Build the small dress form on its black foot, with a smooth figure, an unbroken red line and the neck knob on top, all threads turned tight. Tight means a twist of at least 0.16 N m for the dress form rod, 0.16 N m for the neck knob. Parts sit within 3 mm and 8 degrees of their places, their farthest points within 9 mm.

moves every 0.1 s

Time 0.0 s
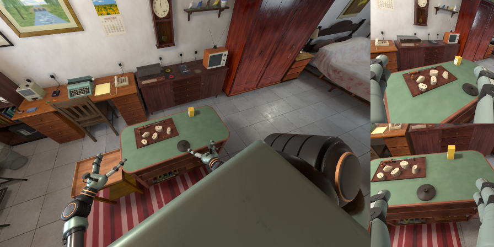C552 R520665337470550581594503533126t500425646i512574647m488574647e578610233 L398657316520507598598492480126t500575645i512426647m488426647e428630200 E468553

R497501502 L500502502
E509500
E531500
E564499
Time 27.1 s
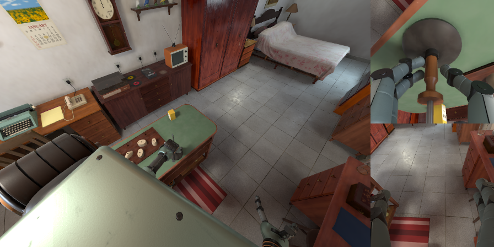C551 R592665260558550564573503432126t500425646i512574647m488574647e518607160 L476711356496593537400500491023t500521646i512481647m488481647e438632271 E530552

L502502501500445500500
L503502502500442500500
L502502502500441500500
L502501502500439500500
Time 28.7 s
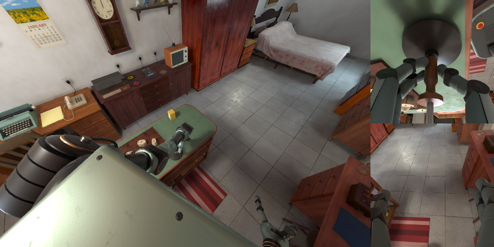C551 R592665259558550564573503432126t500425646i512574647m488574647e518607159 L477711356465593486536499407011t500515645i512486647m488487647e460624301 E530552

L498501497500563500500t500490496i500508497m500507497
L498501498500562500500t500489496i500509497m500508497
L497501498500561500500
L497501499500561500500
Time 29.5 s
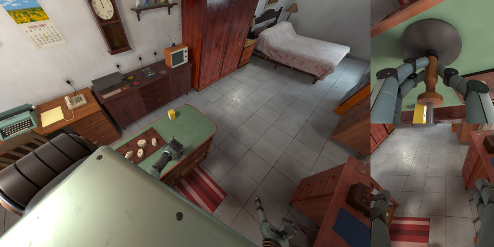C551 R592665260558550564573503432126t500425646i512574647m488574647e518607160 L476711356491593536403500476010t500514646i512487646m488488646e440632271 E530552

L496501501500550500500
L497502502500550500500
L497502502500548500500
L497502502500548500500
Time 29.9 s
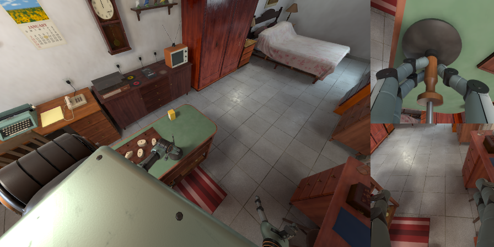C551 R592665260558550564573503432126t500425646i512574647m488574647e518607160 L476711356519593532415500552010t500514646i512487646m488488647e427630273 E530552

L498502503500548500500
L498502503500549500500
L498502503500545500500
L499502502499539500500
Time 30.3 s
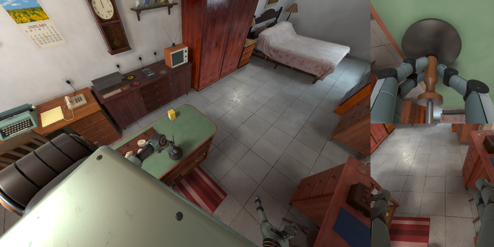C551 R592665259558550564573503432126t500425646i512574647m488574647e518607160 L476711357535593514465499594010t500514646i512486646m488488647e423628283 E530552

L499501502499530500500
L499501501500516500500
hold
hold
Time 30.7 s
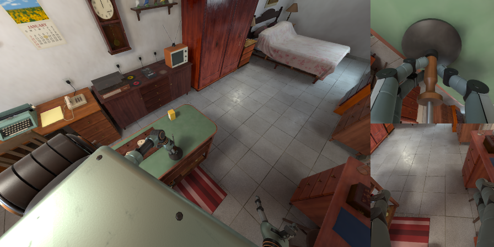C551 R592665259558550564573503432126t500425646i512574647m488574647e518607159 L476711357538593504491499600010t500514646i512486646m488488647e424627288 E530552

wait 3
L498501500
hold
hold
L498501500500502500500t500493497i500506498m500506497
L498501500500501500500t500499500i500501500m500501500
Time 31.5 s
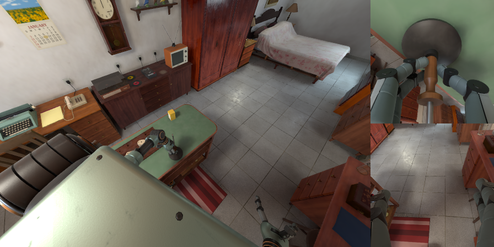C551 R592665259558550564573503432126t500425646i512574647m488574647e518607159 L476711357537593504492499600010t500514646i512486646m488488647e424627288 E530552

L498501500499490500500t500501500i500499500m500499500
L499501499500476500500t500502500i500497500m500497500
L499502498500464500500t500504499i500497499m500497499
L500501497500457500500t500505500i500495500m500495500
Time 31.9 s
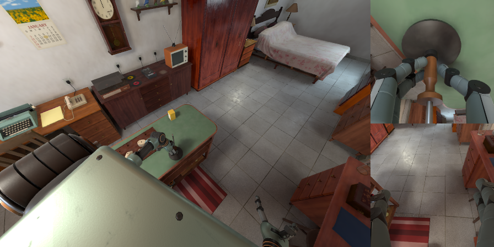C551 R592665259558550564573503432126t500425646i512574647m488574647e518607160 L475711357534593514464499593016t500517646i512484646m488484647e423628283 E530552

L501501497500453500500t500504500i500495500m500495499
L501502498500452500500i500498500m500497500
L501502499500452499500
L501503499500451499500
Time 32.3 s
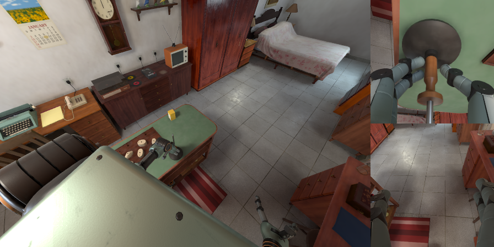C551 R592665259558550564573503432126t500425646i512574647m488574647e518607160 L476711356521593531418499558023t500521646i512480646m488480647e427630273 E530552

L501502499500451500500
L502502499500449500500m500501500
L502502500500447500500
L502502501500447500500
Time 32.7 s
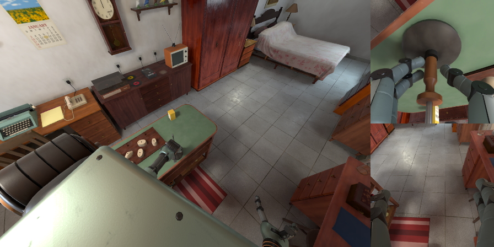C551 R592665260558550564573503432126t500425646i512574647m488574647e518607160 L476711356493593537402500482023t500521646i512480646m488480647e440632271 E530552

L503501502500444500500
L502502502500441500500
L502502502500439500500
L501502502500438500500
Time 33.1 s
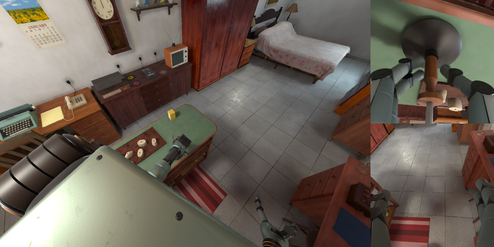C551 R592665260558550564573503432126t500425646i512574647m488574647e517607160 L476711356471593523438500422023t500521646i512480646m488481647e453631282 E530552

L501501503500439500500
L500501504500437500500t500496500i500503500m500504500
L499501504500438500500t500494500i500505500m500506500
L498501504500439500500
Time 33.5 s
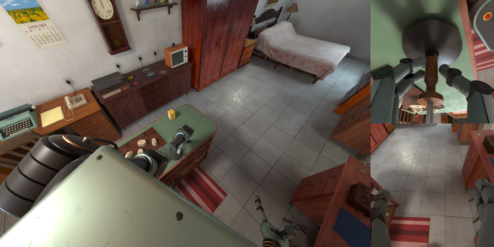C551 R592665259558550564573503432126t500425646i512574647m488574647e517607160 L477711356464593489531500405018t500518646i512483646m488483647e460623302 E530552

L498502503500449500500t500494500i500505500m500506500
L499502502500463499500t500499499i500505500m500506499
L499502501500489499500t500500499i500499500m500506500
L500502500500515499500t500495498i500502499m500502499
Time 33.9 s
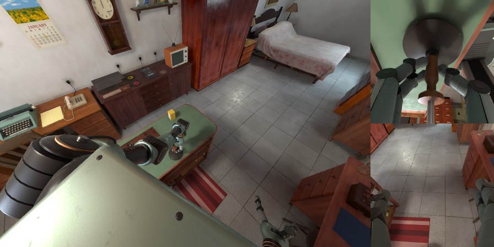C551 R592665259558550564573503432126t500425646i512574647m488574647e518607159 L477711356475593472575500433013t500517646i512486647m488488647e459618312 E530552

L501502498500539500500t500489496i500504498m500503498
L501502497500554500500t500488496i500507498m500505497
L500502497500561500500
L499502497500561500500t500490496i500508497m500507497
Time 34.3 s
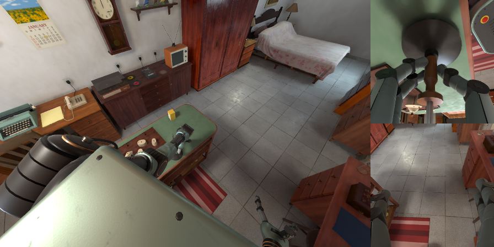C551 R592665259558550564573503432126t500425646i512574647m488574647e518607160 L477711356463593494514499401010t500514645i512486647m488488647e459625299 E530552

L498502498500561500500t500489496i500509497m500508497
L498502498500562500500t500488495i500510496m500509496
L497501498500562500500
L497501498500560500500
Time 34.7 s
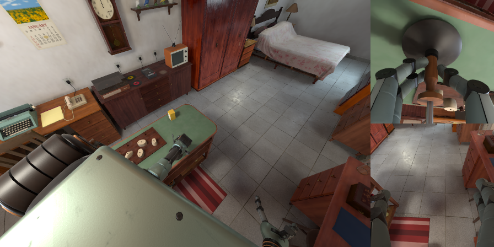C551 R592665259558550564573503432126t500425646i512574647m488574647e518607160 L476711356469593521443500418010t500514645i512486646m488489646e452631279 E530552

L496502498500558500500
L496502499500555500500
L496502499500554500500
L496502500500551500500
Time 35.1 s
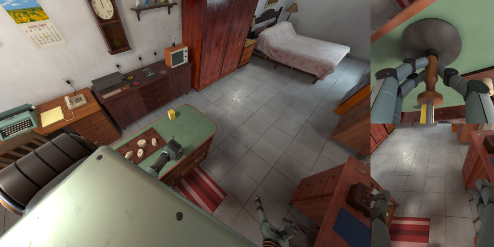C551 R592665259558550564573503432126t500425646i512574647m488574647e518607160 L476711356497593538400500494010t500514645i512486646m488489646e438632270 E530552

L496502500500550500500
L496502501500549500500
L497502501499548500500
L497502501499548500500
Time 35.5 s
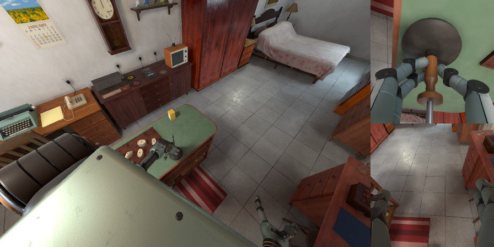C551 R592665259558550564573503432126t500425646i512574647m488574647e518607160 L476711356522593531419499559010t500514645i512486646m488489646e426630274 E530552

L497502502499549500500
L497502502500548500500
L497502502500543500500
L498501502500536500500
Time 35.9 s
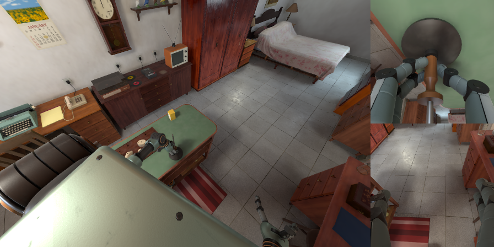C551 R592665259558550564573503432126t500425646i512574647m488574647e518607159 L476711357536593512472499596010t500514645i512486646m488489646e423628284 E530552

L498501501499522500500
L498501500499510500500
hold
hold
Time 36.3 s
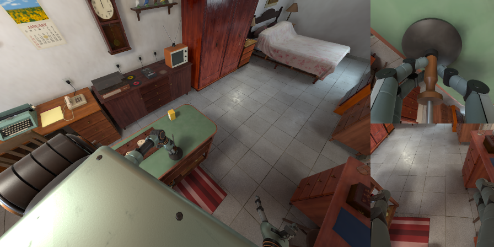C551 R592665259558550564573503432126t500425646i512574647m488574647e518607159 L476711357538593504491500600010t500514645i512486646m488489646e424627288 E530552

L498502500500502500500t500493497i500506498m500505498
L498502500500501500500t500499500i500501500m500501500
L497501499500490500500t500501500i500499500m500499500
L498502499500476500500t500502500i500497500m500497500
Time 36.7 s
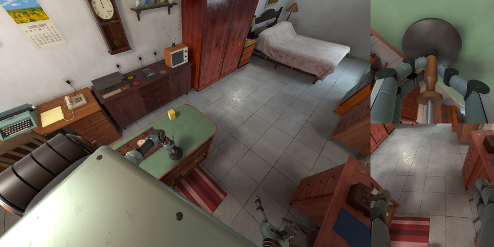C551 R592665259558550564573503432126t500425646i512574647m488574647e518607160 L476711357537593504491499600012t500515646i512485647m488488647e423627288 E530552

L498502498500463500500t500503500i500496500m500497500
L499502497500456500500t500504500i500495500m500494500
L500502497500453500500m500495499
L501502498500452500500i500499500m500496499
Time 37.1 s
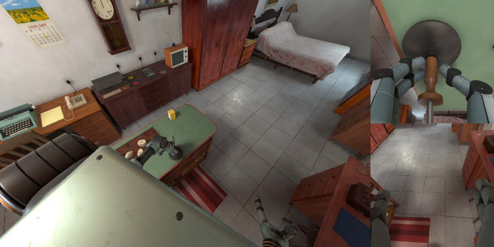C551 R592665260558550564573503432126t500425646i512574647m488574647e518607160 L476711356528593524436499577021t500519646i512481646m488482647e424629278 E530552

L502502499500451499500m500498500
L502502499500451499500
L502501500500450500500
L501501500500450500500
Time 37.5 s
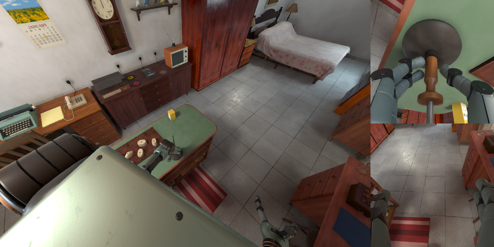C551 R592665260558550564573503432126t500425646i512574647m488574647e518607160 L476711356507593537402500519023t500520646i512481646m488480647e433631271 E530552

L502502500500447500500m500501500
L502502500500447500500
L503502501500443500500
L502502502500441500500
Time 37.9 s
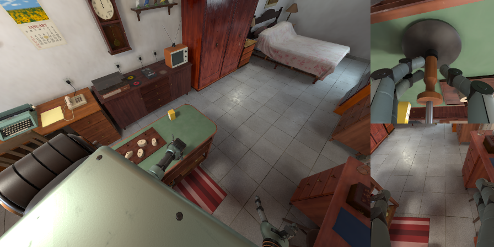C551 R592665260558550564573503432126t500425646i512574647m488574647e518607160 L476711356480593531416500446022t500520646i512481646m488481647e447632275 E530552

L502502503500440500500
L501502503500440500500
L501501503500438500500
L500501503500437500500t500496500i500503500m500503500
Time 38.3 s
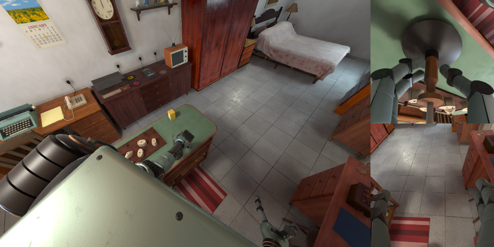C551 R592665259558550564573503432126t500425646i512574647m488574647e517607160 L477711356463593509476500403022t500520646i512481646m488481647e458628292 E530552

L499501503500438500500t500494500i500505500m500505500
L498501504500439500500t500494500m500505500
L498502503500449499500t500494500i500505500m500505500
L498502503500462499500t500499499i500502500m500505500
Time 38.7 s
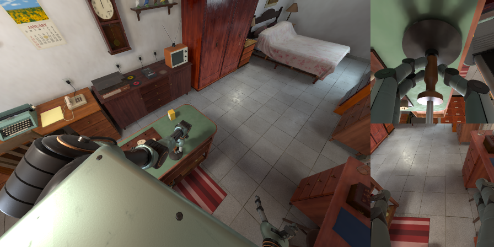C551 R592665259558550564573503432126t500425646i512574647m488574647e517607159 L477711356471593476564500423013t500516647i512485647m488486647e460619310 E530552

L499502501500490500500i500499500m500505500
L500502500500516500500t500495498i500502499m500502499
L501502498500539500500t500489496i500505498m500503498
L500502497500553499500t500488496i500508497m500505497
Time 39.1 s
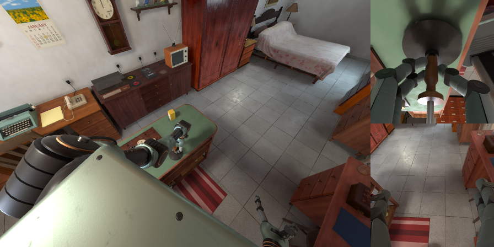C551 R592665259558550564573503432126t500425646i512574647m488574647e518607159 L477711356469593479554500416012t500515646i512485647m488488647e460621308 E530552

L499502497500560500500
L499502497500562500500t500489496i500509497m500507497
L498502498500562500500t500490496
L498502498500561500500
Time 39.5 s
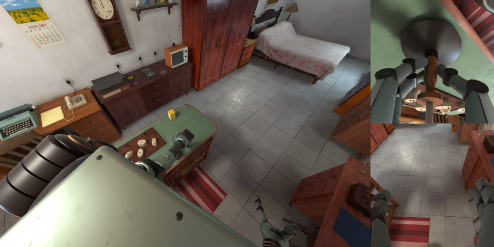C551 R592665259558550564573503432126t500425646i512574647m488574647e518607160 L477711356463593506482500402010t500514646i512485646m488488646e456629288 E530552

L497502498500560500500t500489496i500509497
L497502498500559500500t500490496
L496502499500558500500i500508497
L496502499500555500500
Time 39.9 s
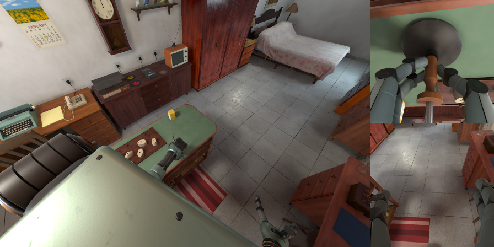C551 R592665260558550564573503432126t500425646i512574647m488574647e518607160 L476711356480593532415500448010t500514646i512486646m488488646e445632273 E530552

L496502500500554500500t500489496i500509497
L496502500500551500500t500490496
L497502500499551500500t500491497m500506498
L497502501499550500500t500490496m500507497
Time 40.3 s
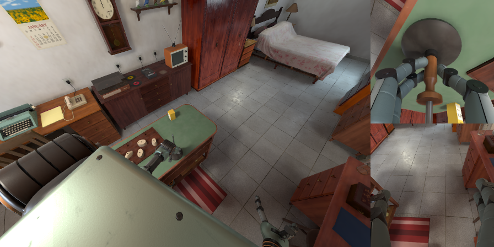C551 R592665259558550564573503432126t500425646i512574647m488574647e518607160 L476711356507593537402500520010t500514646i512486646m488488646e431631271 E530552

L497502501500548500500t500488496i500510497m500508497
L497502501500548500500t500489496i500509497
L497502502500549500500t500488495i500510496
L498502502499547500500t500487495i500511496m500509497
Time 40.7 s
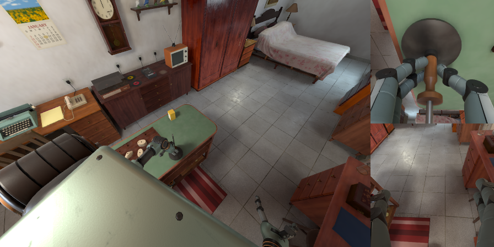C551 R592665259558550564573503432126t500425646i512574647m488574647e518607159 L476711356529593525436499577010t500514646i512486647m488488646e423629279 E530552

L498502502499543500500
L498502501500536500500t500489495i500510496m500508497
L498502500500523500500t500490496i500508497m500507497
L498502500t500489496i500509497
